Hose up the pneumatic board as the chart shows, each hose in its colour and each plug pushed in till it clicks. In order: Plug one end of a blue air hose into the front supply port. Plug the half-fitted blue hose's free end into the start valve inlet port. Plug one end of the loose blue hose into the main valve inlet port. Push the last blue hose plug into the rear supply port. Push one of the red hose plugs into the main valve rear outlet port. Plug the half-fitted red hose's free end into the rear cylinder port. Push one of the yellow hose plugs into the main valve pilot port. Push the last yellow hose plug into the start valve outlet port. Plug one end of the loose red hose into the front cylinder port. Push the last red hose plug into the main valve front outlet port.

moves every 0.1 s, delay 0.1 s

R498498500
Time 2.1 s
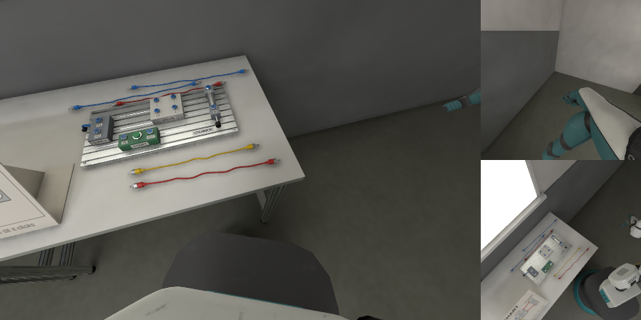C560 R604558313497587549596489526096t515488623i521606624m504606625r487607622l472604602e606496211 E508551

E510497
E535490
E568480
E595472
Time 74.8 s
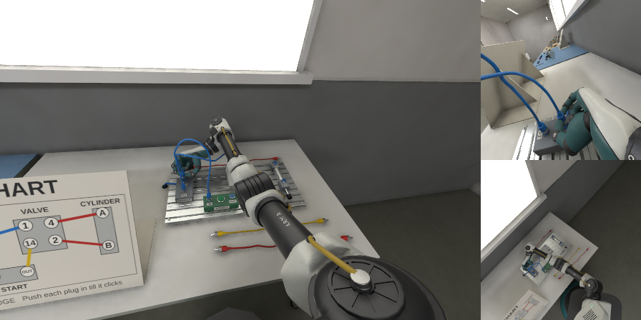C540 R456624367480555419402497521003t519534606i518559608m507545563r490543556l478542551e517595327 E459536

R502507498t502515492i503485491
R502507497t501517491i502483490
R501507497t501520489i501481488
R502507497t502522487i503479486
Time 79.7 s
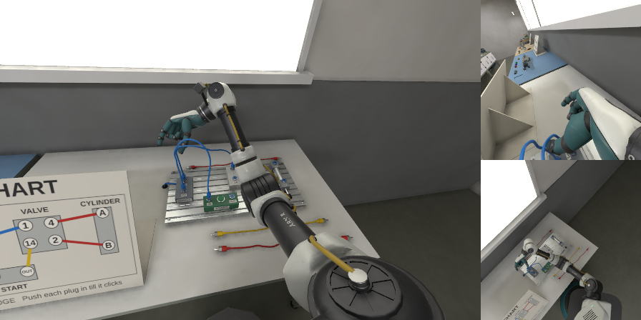C540 R450589369465566434414506551050t514502624i515592625m506544574r490540566l478539560e520596327 E459536

R492508497503510496500
R494510498503508496500t502500500
R496508498501505498500t502500500
R498502498501502499500
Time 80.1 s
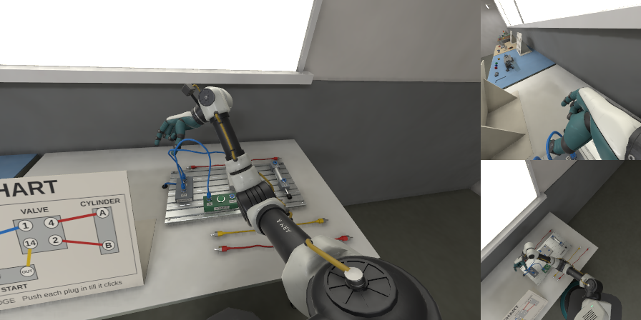C540 R447592369460571442423508563051t514502624i515592625m506544574r490540566l478539560e518601323 E459536

hold
hold
Rt501501500
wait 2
R499499499
hold
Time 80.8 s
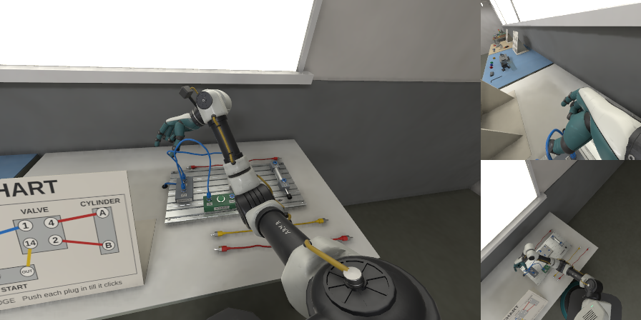C540 R446592369459572444424508565050t515502624i515592625m506544574r490540566l478539560e518602323 E459536

Rt501500500
R500499498
hold
B500500499
B501499490
B504498473
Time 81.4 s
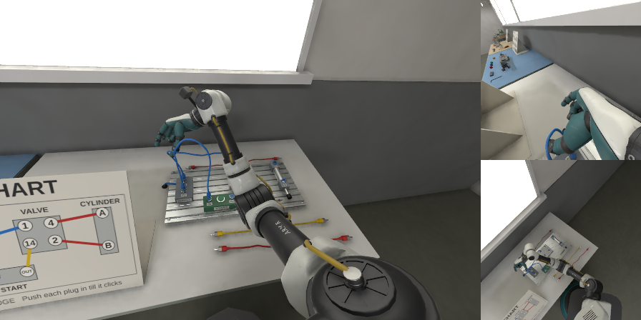C540 R446593369459572443424508565050t516502624i515592625m506544574r490540566l478539560e517602322 E459536

Rt499500500 B506496456
B508494445
B508494441
B507495443
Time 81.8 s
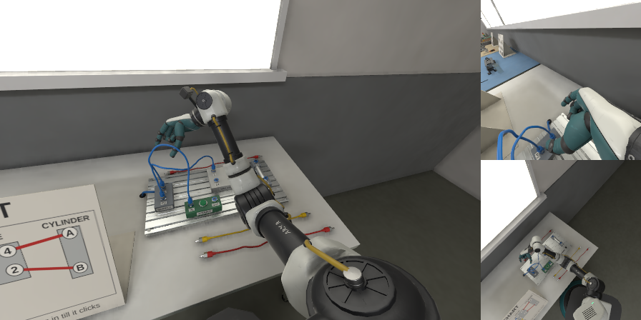C540 R446593370459572443424508565050t515502624i515592625m506544574r490540566l478539560e515602322 E459536

B506496453
B504497469
hold
hold
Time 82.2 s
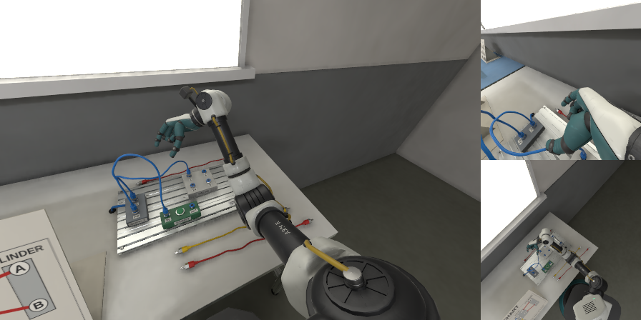C541 R446593369459572444424508565050t515502624i515592625m506544574r490540566l478539560e517602322 E459536

R498499498 B500500500
R491503500503503498500
R482510502506507496500
R472519502508510493500
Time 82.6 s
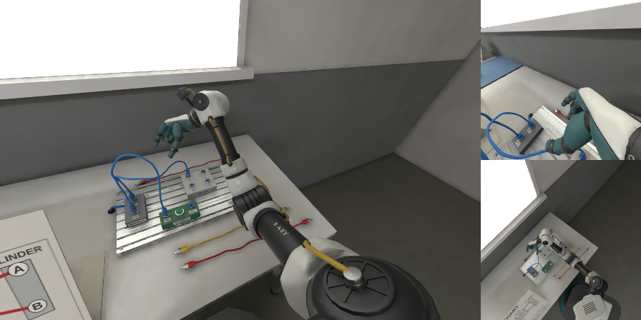C540 R444594370459574446426508567050t515502624i515592625m506544574r490540566l478539560e516602322 E459536

R464527502509512492500
R461532503510513491500
R462534503511513491500
R466533503511511492500
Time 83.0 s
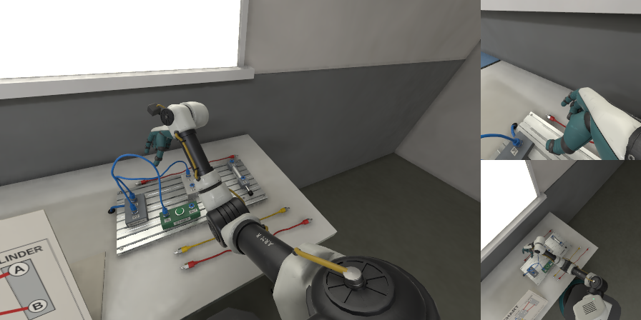C540 R432604372460582460437507577050t515502624i515592625m506544574r490540566l478539560e501605313 E459536

R470532502509510493500
R474529502507509495500
R478527501506507496500
R484524501505505497500
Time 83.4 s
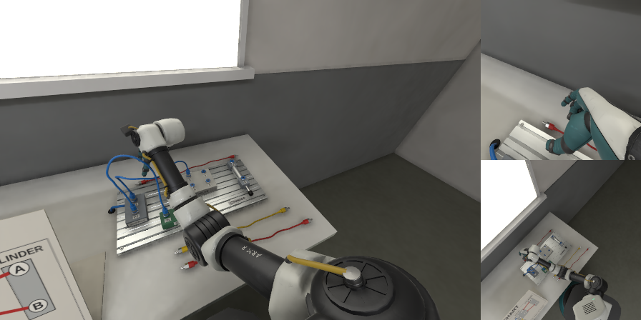C540 R419619374464590476450503586050t515502624i515592625m506544574r490540566l478539560e489606303 E459536

R488522500504504497500
R493518500503503498500
R497514499502502499500
R500507498
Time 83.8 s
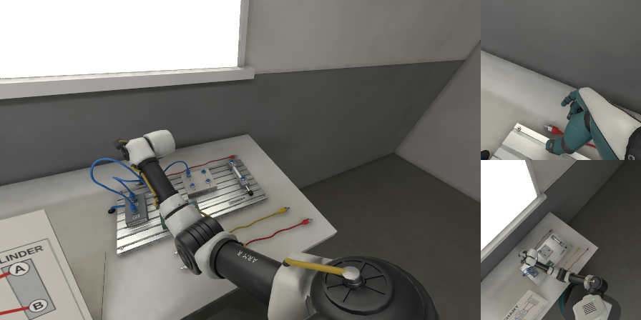C540 R415628375466592482454501589050t515502624i515592625m506544574r490540566l478539560e486607299 E459536

R501502498
hold
R500498499
hold
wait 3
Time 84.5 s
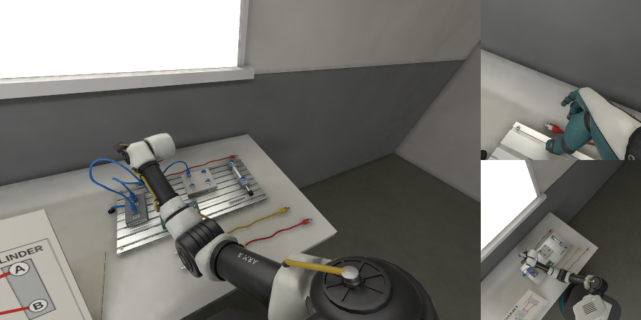C540 R415630375466592482454500589050t515502624i515592625m506544574r490540566l478539560e486608298 E459536

hold
R500498499
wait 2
R498504505
R495510510501501499500
R494513511
R495512508
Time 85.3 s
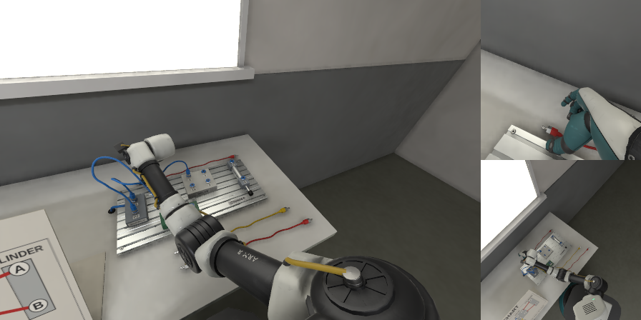C540 R414632378466592483455500589050t515502624i515592625m506544574r490540566l478539560e485606300 E459536

R498510504
R499511501
R497511503
R494510507t497505501
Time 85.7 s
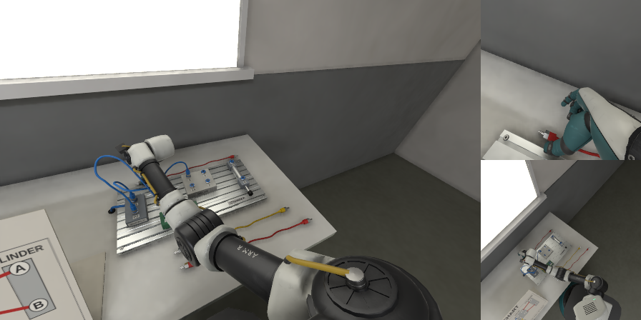C540 R412635381466593483455500589055t517497624i515592625m506544574r490540566l478539560e484604302 E459536

R492509510t496508501
R492508512t495512501
R492500513t498506500
R493496512t501500500
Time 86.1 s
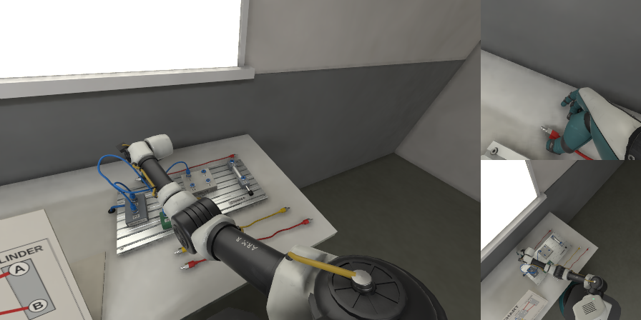C540 R410638385467593482455501589050t514503625i515591625m506544574r490540566l478539560e483597305 E459536

R493496512501500501500t501498500
R494496512t501500499i500497497
R497492507t502507493i501488484
R499487500501501500500t501512484i501488483
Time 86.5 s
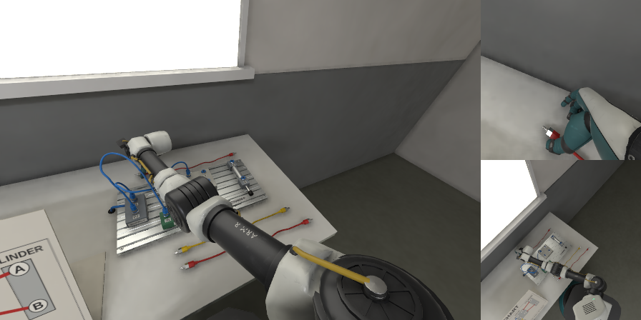C540 R407637391466593483455500589047t515504624i515588624m506544574r490540566l478539560e480585311 E459536

R502487493500505500500t500510484i501490487
R504490488500508500500t500509488i501491495
R505495486500511500500t500506497i500501500
R505499485500513500500t500507498i501495498m500500499r500500499l501500499
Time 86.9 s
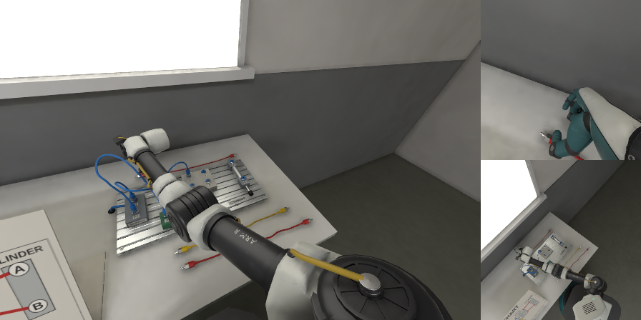C540 R408633389465593486462500592026t516518607i516573608m506544574r490540566l478539560e481590308 E459536

R505502485500514500500t500504500i500496500m499500500r500500501l501500500
R505502487500512500500i501495500
R503500491500508500500t501501500m500500501r500500501
hold
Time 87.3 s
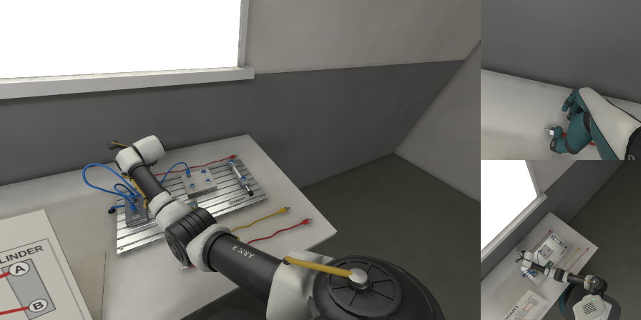C540 R410634384463592492478500598019t516523607i517570608m506544574r490540566l479539560e481600300 E459536

R500499498t500501499i500497499
Rt500509497i501490496m500500497r500500497l500501498
Rt500501500i500501500m500500499r500500499l500501500
Ri499503501m500500501
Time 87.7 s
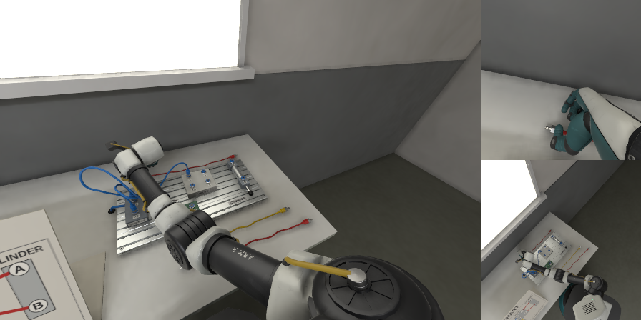C540 R410635384463592492480500598011t517527605i518564606m506544573r490540565l479539559e481601299 E459536

Rm500500502r500500501l500500501
R500491498500499500500r500500501
R500479498500498500500
R501475498500495500500
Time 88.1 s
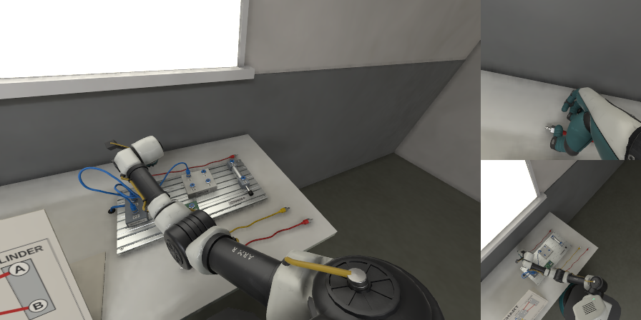C540 R410633384463592492479500598017t517525606i517569608m506543574r490540566l479540560e481601299 E459536

R502483497500490500500
R503495496500487500500
R502499496500486500500
R502501496500487500500
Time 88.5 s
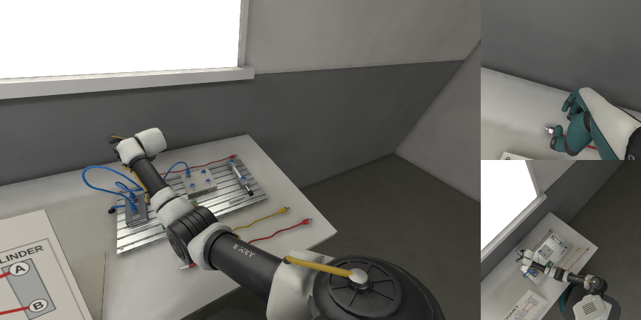C540 R410628383464592488468500595017t517524606i517569608m506543574r490540566l479539560e481600301 E459536

R501501496500489500500
R502504496500491501500
R502508497500492501500
R501511498500494500500
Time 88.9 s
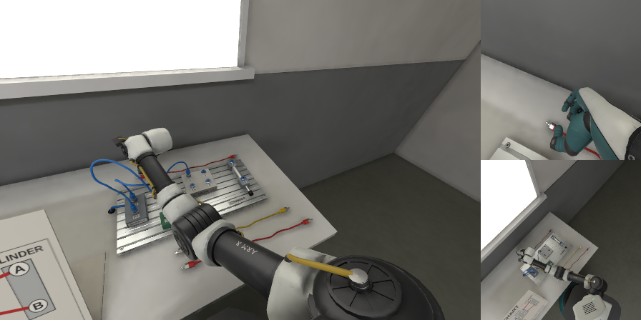C540 R411629382466592482454500589017t517524606i517569608m506543574r490540566l479539560e484600303 E459536

R500511498
R500508498
hold
R500500499
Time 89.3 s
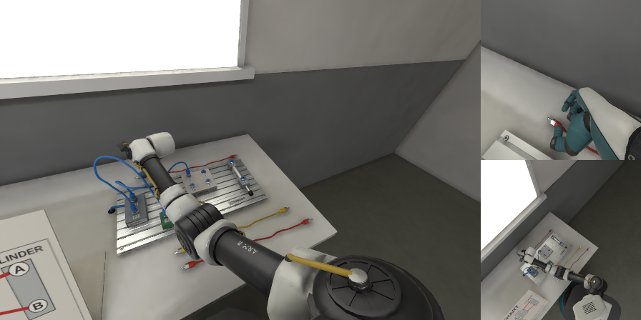C540 R411634381467592480449500586017t517524606i517569608m506543574r490540566l479539560e485601304 E459536

hold
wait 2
R500504498t500502499i500498499
R500510498t501510497i502491497m500500498r500500498l500500498
R500513498500499500500t500503499i500497499m500500499r500500499l500499500
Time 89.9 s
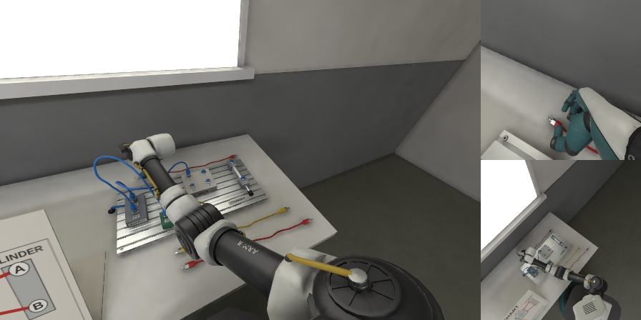C540 R411636381467592480449500586015t517525606i517568607m506543574r490540566l479539560e485601304 E459536

R500510499t501510497i501490497m500500498r500500498l500500498
R501508499t500498501i500499501m500500501r500500501l500500501
R500507498501500500500t501506498i501492497m500500499r500500499l500500499
R500508498t499495502i499505502m500500502r500500502l501500501
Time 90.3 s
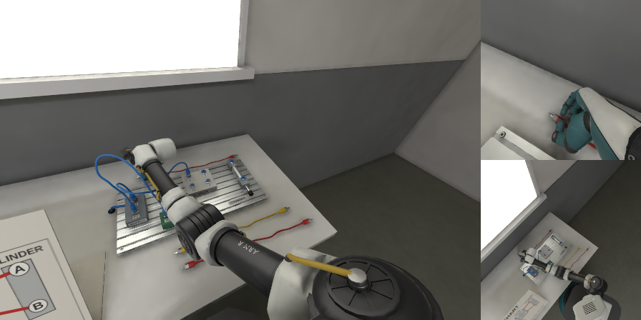C540 R411640382467592480448500586004t518533603i518561606m506543573r490540565l478539559e485601304 E459536

R500509498t499494503i499505502
Rt499498505i500499503
R501508498t499499505i500497501
Ri501495500
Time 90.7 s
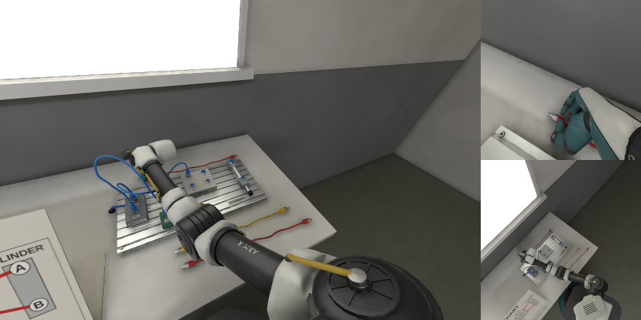C540 R410641382466592481448499586006t519532602i518563608m506543574r490540566l479539559e485601305 E459536

Rt498500505i500495500
Rt498499505
Rt498499505i500495500
Rt498499505i500500499
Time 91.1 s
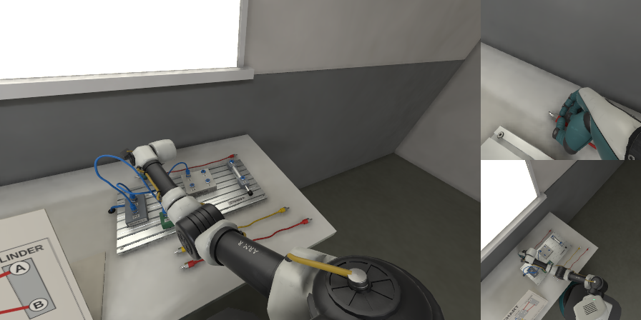C540 R410640383466592482448498586000t519538602i518558609m506543574r490540566l479539559e485601305 E459536

Rt498500505
hold
hold
hold
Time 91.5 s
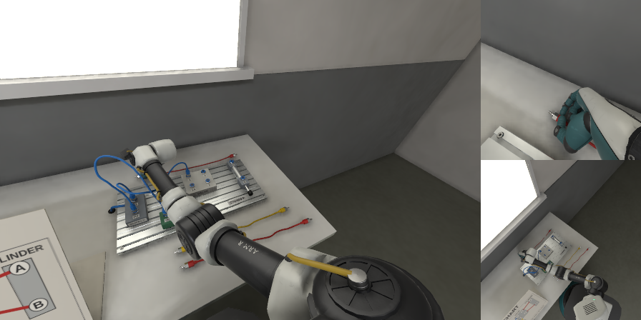C540 R410640383466592482449498586000t519542601i518560609m506543575r490540566l479539559e485601305 E459536

Rt498497505
Rt500500502i502491495m500500498r500500499l500500499
Rt501507498i504484490m500500497r500500497l500500498
Rt502513493i505478484m500500497l500500497
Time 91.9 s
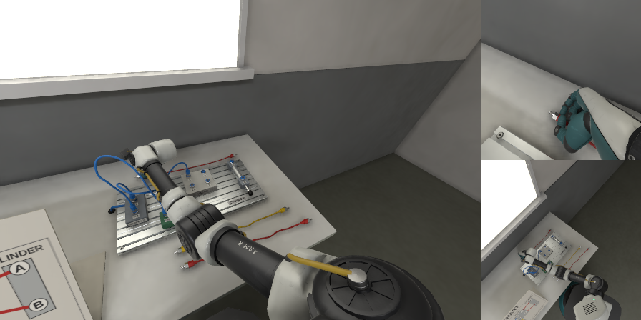C540 R410640383466592482449498586000t519542601i518560609m506543574r490540566l479539559e485601305 E459536

Rt501512495i505480486m500500497r500500497
R502500496500499499500t500511496i504482488m500500497r500500497l501500498
R503487497502498499500m500500497r500500497l501501498
R507472504504497499500t498495507i500502502m500500504r500500504l500500503
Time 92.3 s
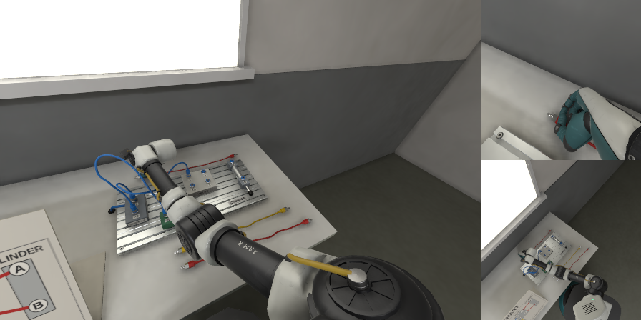C540 R411640382467593482448498585000t520545600i519555606m507543569r490540562l479539556e485601304 E459536

R512458515507496499500t498498505
R518454523508496499500t498499504i499503501
R520456525508495499500t500501499i501495497r500500501
R514471517506497499500t502510493i503486492m500500498r500500498l500500498
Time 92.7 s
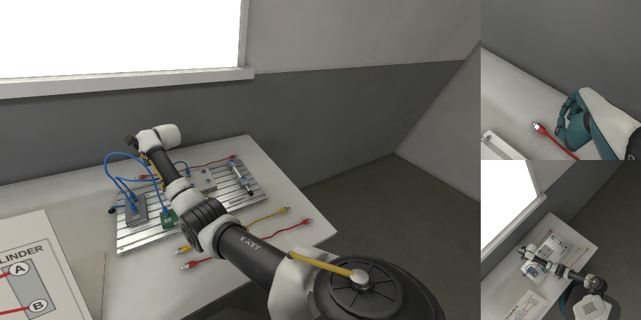C540 R417626389469594489444492582000t517542606i519557608m507543574r490540566l479539559e487600307 E459536

R506487507t503517487i504480487m500500497r500500497
R500498499t503518487i504482488m500500497l501500497
Rm500500497r500500497l501501497
Rt502514490i503487491m500500497r500500497
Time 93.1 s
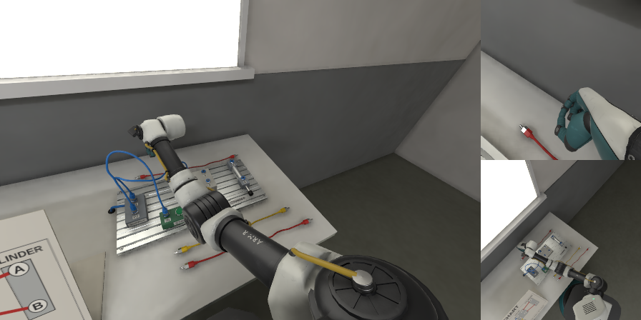C540 R419621392470595492442489581000t518543605i519553606m507543571r491540563l479539556e488597311 E459536

R501498498t501511493i502490494l500500498
R500490497499500500500t501506495i502494496
R497478495t500495499i500506500m500500502r500500502l500500502
R491486488496501500500t499484499i498516501m500500505l500500503
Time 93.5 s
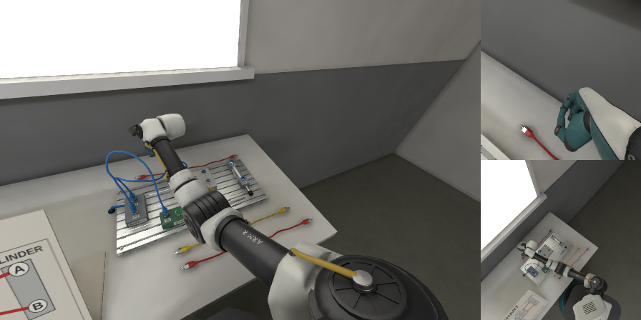C540 R419619392470595491442490581000t518542605i521552606m507543568r491540561l479540554e488597311 E459536

R486509480493502501500t499481502i496519502m500500506l500500503
R485527477492502501500t499485502r500500502l500500503
R486529479494502501500i498505500
R489526484495501500500r499500502
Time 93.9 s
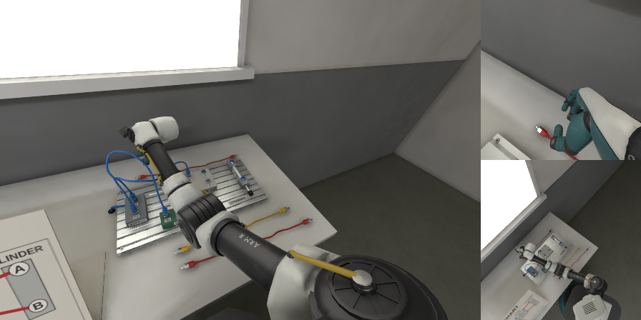C540 R414623385469594483444496583018t517524606i517571608m507543574r491540564l479540558e485597308 E459536

R493523488497501500500i500499500r499500502l500499501
R496520492498501500500
R499517496t500501500
R500510499i500499500
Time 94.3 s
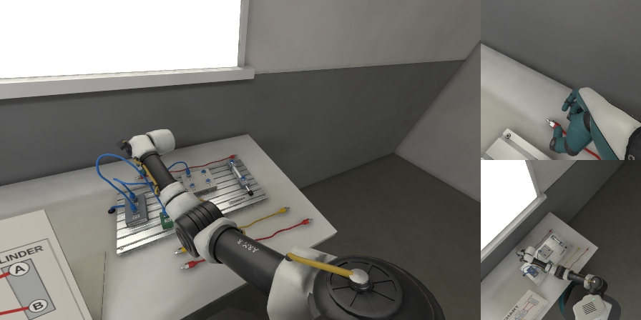C540 R411633381469593480445500584019t517523606i517570608m507543574r490540566l478539560e485600305 E459536

R500504499
hold
hold
hold
R500504498t500504500i500496500
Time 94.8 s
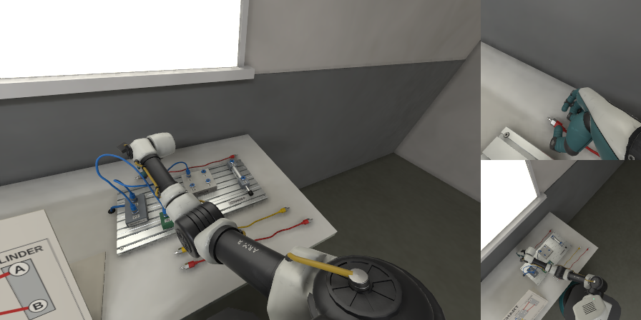C540 R411635381469593480445500584018t517524606i517570607m507543574r490540566l478539560e485600305 E459536

R501509498499500500500
R501512498t500504500
R501510499500500501500t500501499i500498499m500500499
R500509499t501508497i502492496m500500497r500501498l501501498
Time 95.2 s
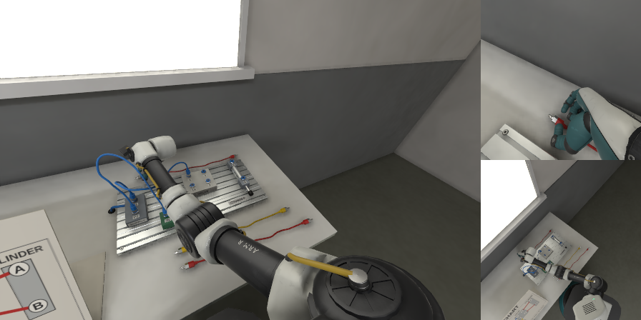C540 R411639381468592479445500584012t517528606i517566607m507543574r490540566l478539560e485601305 E459536

R500507499t500500499i500497499m499500500r500501500l501500500
R500505499t501507498i501492498m500500498r500501498l500500498
R500504498t500497502i499504503m500500502r500500501l500500501
Rl500500501
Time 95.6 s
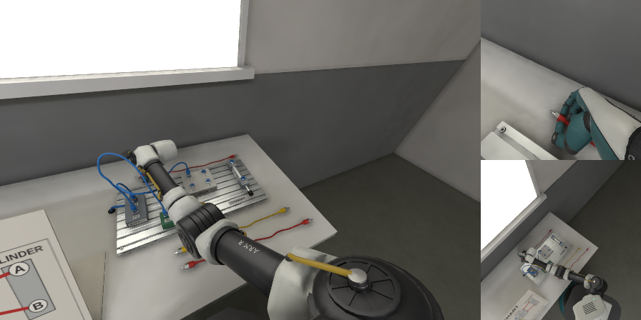C540 R411642381468592479445500584005t518532604i518560606m506543572r490541564l479539558e485601305 E459536

R500500498t500496502i499506502
Rt500498501r500500501
Rt500504501i501496501
hold
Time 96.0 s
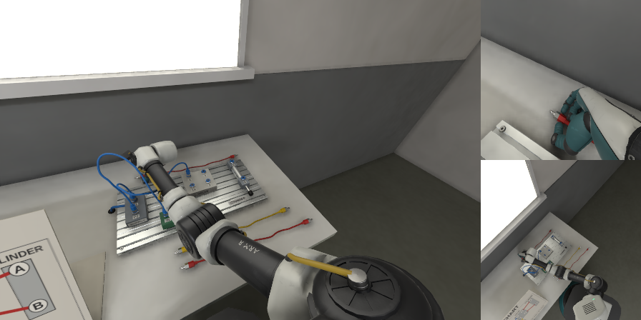C540 R411643381468592479445500584010t518529606i518565608m506543574r490540566l479539560e485601305 E459536

hold
Rt499503499i500494499
Rt500506496i501492495m500500499r500500499l500500499
Rt502514491i503485490m500500497r500500497l501500497
